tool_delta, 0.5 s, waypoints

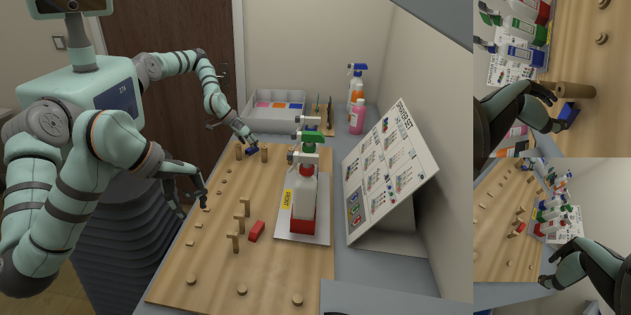R -102 375 441, 22 94 -26, 75 1 66, 18, tips 12 18 104, 12 61 106, 5 36 62. L 14 588 1060, 29 90 31, -73 0 69, 37, tips 13 -15 105, 20 -64 106, 5 -64 105. Base. Camera 647, -3 52 85, 100 5 0

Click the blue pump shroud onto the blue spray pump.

R500500500t500500500i500500500m500500500 L499500531501500502501t500500500i500500500 B500500500
